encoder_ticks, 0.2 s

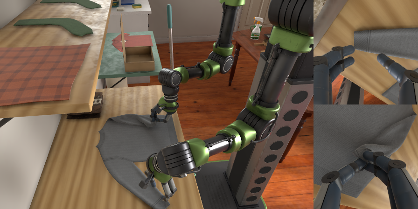R joints -33 -6 109 12 -98 72, 426 -39 67, 47 -21 -86, 64 -58 50, 0, tips 0 -7 145, 12 4 147, -12 4 146. L joints 28 -1 106 39 -96 108, 453 344 88, -1 0 -100, 62 -78 -1, 40, tips 0 29 146, 12 -28 147, -12 -28 147. Torso joints 709. Base. Camera 503 767 784, -8 -78 -61, -99 11 -1
1669,1979,3288,2185,931,2873,0,0,-7,145,12,4,147,-12,4,146,2370,2040,3259,2493,959,3276,40,0,29,146,12,-28,147,-12,-28,147,709,0,0,2048

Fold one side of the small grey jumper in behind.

1654,2001,3243,2181,917,2861,0,0,22,125,12,-21,132,-12,-20,132,2370,2040,3259,2493,959,3276,40,0,29,146,12,-28,147,-12,-28,147,709,0,0,2048
